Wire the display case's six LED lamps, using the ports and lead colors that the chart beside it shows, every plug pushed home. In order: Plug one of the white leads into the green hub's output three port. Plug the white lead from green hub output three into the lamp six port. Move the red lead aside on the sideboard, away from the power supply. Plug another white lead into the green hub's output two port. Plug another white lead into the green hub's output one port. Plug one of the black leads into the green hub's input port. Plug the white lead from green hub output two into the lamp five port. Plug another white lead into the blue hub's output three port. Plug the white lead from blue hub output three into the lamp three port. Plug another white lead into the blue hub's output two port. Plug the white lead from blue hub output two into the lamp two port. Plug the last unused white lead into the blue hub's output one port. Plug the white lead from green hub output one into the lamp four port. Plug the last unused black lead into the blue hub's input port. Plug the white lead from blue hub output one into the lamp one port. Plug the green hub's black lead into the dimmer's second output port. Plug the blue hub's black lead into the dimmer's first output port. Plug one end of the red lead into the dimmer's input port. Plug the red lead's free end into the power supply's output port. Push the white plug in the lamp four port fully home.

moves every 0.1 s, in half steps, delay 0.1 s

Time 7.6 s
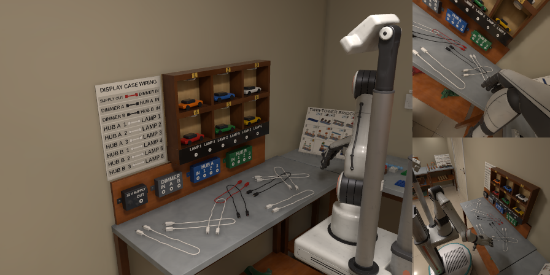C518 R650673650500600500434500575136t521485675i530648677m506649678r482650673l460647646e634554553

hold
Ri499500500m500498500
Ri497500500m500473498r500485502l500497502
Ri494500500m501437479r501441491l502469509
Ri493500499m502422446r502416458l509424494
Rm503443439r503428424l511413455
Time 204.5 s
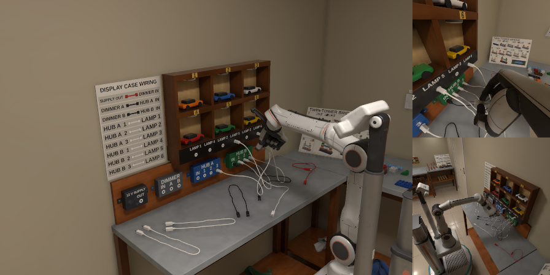C518 R560648673460586533567503574000t524552654i526581657m509564589r486561580l469559572e621610541

R487498598503524497500
R470500579503514497500
R464502556
R466502537
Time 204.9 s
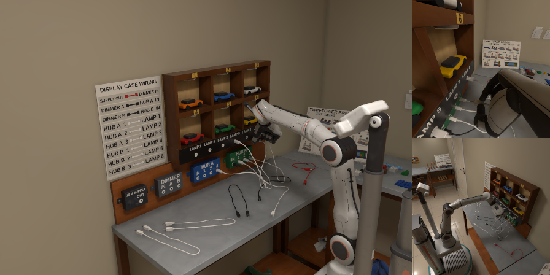C518 R557647693467586539577501563000t524552654i526581657m509564589r486561580l469559572e610614559

R478500520
hold
R500498500t503513493i503485491
Rt502509496i502489494m500501499r499501499
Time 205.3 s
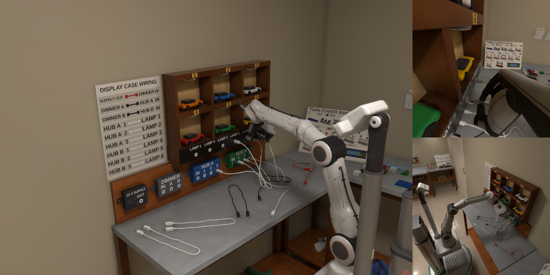C518 R553648697467586540578500563000t524552654i526581657m509564589r486561580l469559572e607615562

Rt501506497i501492496l500500499
R500500500503502503500
R497498505506506507500
R493498506505508505500m500499501l501500501
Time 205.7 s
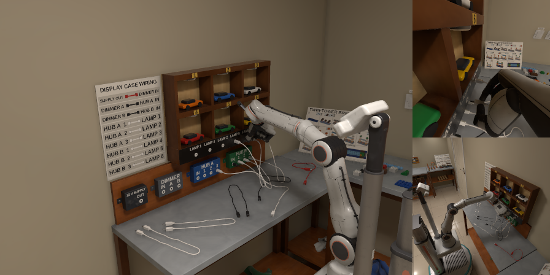C518 R552648697466584542578501562000t524552654i526581657m509565588r485561579l468559571e607615562

R493498506
R495498505
R499498504
R497498503
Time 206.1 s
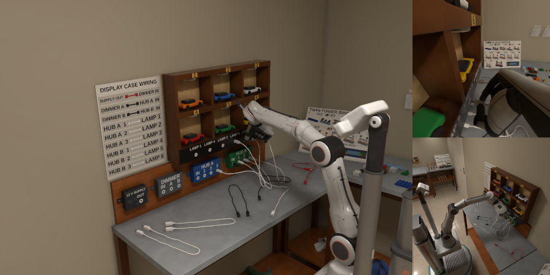C518 R551648699466583544580501560000t524552654i526581657m509564589r485562579l469560572e606616564

R497498503
R497498503
Rt502508496i502491495
Rt502510496i502489494
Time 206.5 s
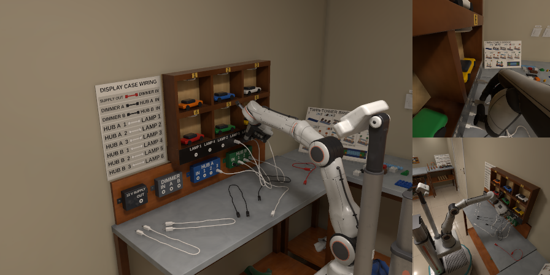C518 R550647700466583544580501560000t524552654i526581657m509564589r485562579l469560572e605616565

Rt502512495i502488493
Rt502513494i503486492
R499498502t502516493i503484491
R497500505
R495500505t503516493
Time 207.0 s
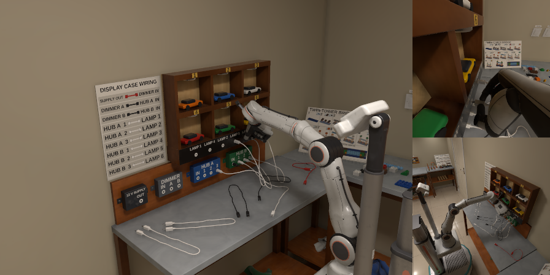C518 R550647700466583544580501560000t523552654i526581656m509564589r485562579l469560572e605616565

R493502506
R493500506
R492500508
hold
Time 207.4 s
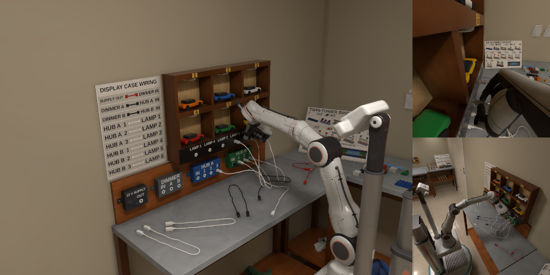C518 R549647701466583544580501560000t523552654i526581657m509564589r485562579l469560572e604617566

R493502506
hold
hold
R491502506
R488502509
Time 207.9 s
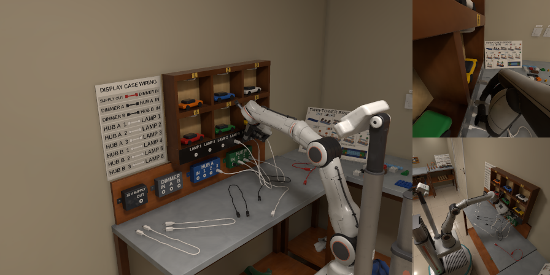C518 R549647701466583544580501560000t522552653i526581657m509564589r485562579l469560572e604617567

R488504511
R490504511
hold
hold
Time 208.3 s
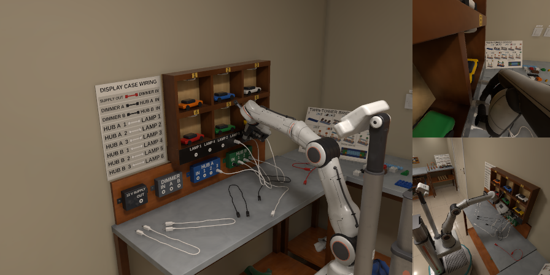C518 R548647702466583544580501560000t521552653i526581657m509564589r485562579l469560572e603618568

hold
R495504503t503508497i502492496
R498504499t500500501i500499500l500500501
R500504498t500499500i500501500l500500501
Rt500498500i500502500l501500500
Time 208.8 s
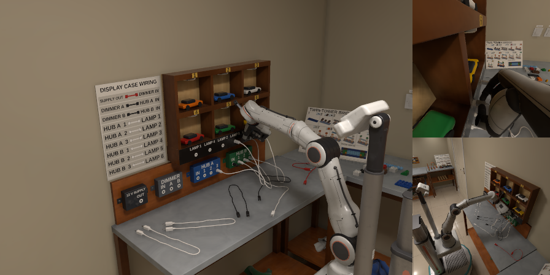C518 R548647702466583545580501560000t521552654i526582657m509564589r485562579l468559572e603618567

Rt500497500i500502500l501500500
Rt500497500i500502500
Rt500497500i499502500
Rt500499500
